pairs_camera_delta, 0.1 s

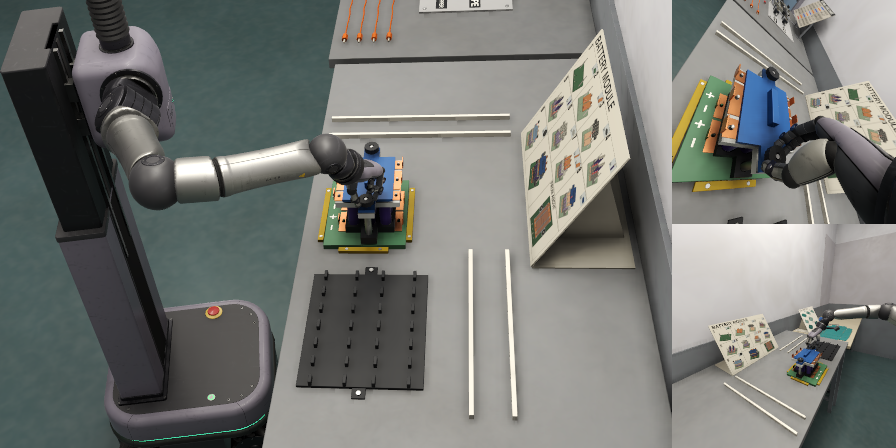R 57 -49 1759, 9 74 67, 67 -54 51, 21, tips 18 23 104, 19 57 105, 5 56 105, -9 36 47. Base. Camera 1263, -9 -74 -67

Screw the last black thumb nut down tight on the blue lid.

position x=-1 y=+0 z=+0 rotation rx=-0.4 ry=-3.7 rz=-3.3 grip=+1 thumb thumb_x=+0 thumb_y=-1 thumb_z=+0 index index_x=+0 index_y=+1 index_z=+0 middle middle_x=+0 middle_y=+1 middle_z=+0 ring ring_x=+0 ring_y=+0 ring_z=+0 | base forward=+0 left=+0 turn_left=+0.0
